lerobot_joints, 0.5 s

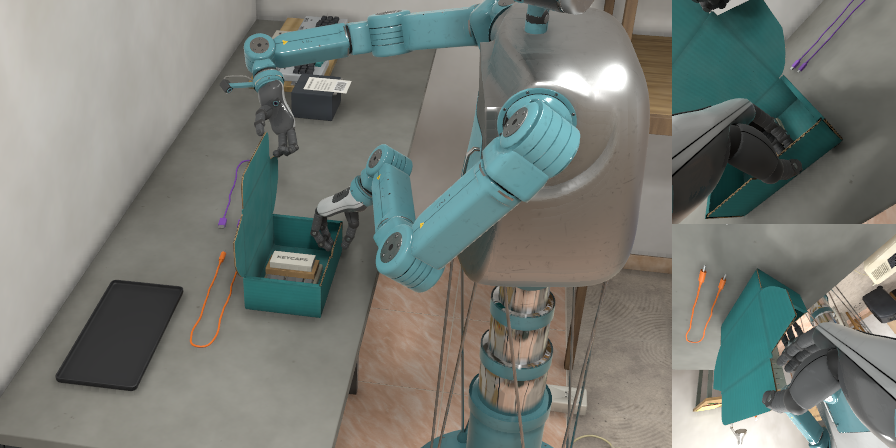R joints 71 34 -70 52 -50 93 -52, 518 -146 1072, 4 100 -5, -63 -1 -77, 40, tips 15 19 124, 21 74 125, 4 75 125. L joints 40 3 -80 95 1 -90 75, 378 -72 886, 0 0 -100, -100 9 0, 16, tips 15 -29 124, 21 -60 126, 4 -61 126. Torso joints 404. Base. Camera 235 1611 2026, 7 -84 -54, -100 -9 1
{"right_j1.pos": 71.1, "right_j2.pos": 34.0, "right_j3.pos": -70.3, "right_j4.pos": 52.1, "right_j5.pos": -49.9, "right_j6.pos": 93.5, "right_j7.pos": -52.1, "right_grip.pos": 42, "right_thumb_x.pos": 15.1, "right_thumb_y.pos": 19.2, "right_thumb_z.pos": 124.1, "right_index_x.pos": 21.0, "right_index_y.pos": 74.1, "right_index_z.pos": 125.3, "right_middle_x.pos": 4.2, "right_middle_y.pos": 74.6, "right_middle_z.pos": 125.2, "left_j1.pos": 39.9, "left_j2.pos": 2.7, "left_j3.pos": -79.6, "left_j4.pos": 95.5, "left_j5.pos": 0.8, "left_j6.pos": -89.8, "left_j7.pos": 75.4, "left_grip.pos": 17, "left_thumb_x.pos": 15.5, "left_thumb_y.pos": -29.4, "left_thumb_z.pos": 124.5, "left_index_x.pos": 21.0, "left_index_y.pos": -59.9, "left_index_z.pos": 125.7, "left_middle_x.pos": 3.8, "left_middle_y.pos": -60.9, "left_middle_z.pos": 125.7, "t1.pos": 404.5, "forward.pos": 0.0, "left.pos": 0.0, "turn_left.pos": 0.0}

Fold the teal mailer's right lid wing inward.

{"right_j1.pos": 70.9, "right_j2.pos": 33.8, "right_j3.pos": -70.5, "right_j4.pos": 57.4, "right_j5.pos": -52.2, "right_j6.pos": 88.4, "right_j7.pos": -50.9, "right_grip.pos": 42, "right_thumb_x.pos": 15.3, "right_thumb_y.pos": 18.9, "right_thumb_z.pos": 123.9, "right_index_x.pos": 21.0, "right_index_y.pos": 74.2, "right_index_z.pos": 125.3, "right_middle_x.pos": 4.2, "right_middle_y.pos": 74.7, "right_middle_z.pos": 125.1, "left_j1.pos": 39.7, "left_j2.pos": 2.7, "left_j3.pos": -79.7, "left_j4.pos": 95.1, "left_j5.pos": 0.5, "left_j6.pos": -89.2, "left_j7.pos": 75.6, "left_grip.pos": 0, "left_thumb_x.pos": 15.6, "left_thumb_y.pos": -38.0, "left_thumb_z.pos": 124.5, "left_index_x.pos": 21.0, "left_index_y.pos": -53.9, "left_index_z.pos": 125.8, "left_middle_x.pos": 3.8, "left_middle_y.pos": -50.7, "left_middle_z.pos": 125.6, "t1.pos": 404.5, "forward.pos": 0.1, "left.pos": 0.2, "turn_left.pos": 0.0}
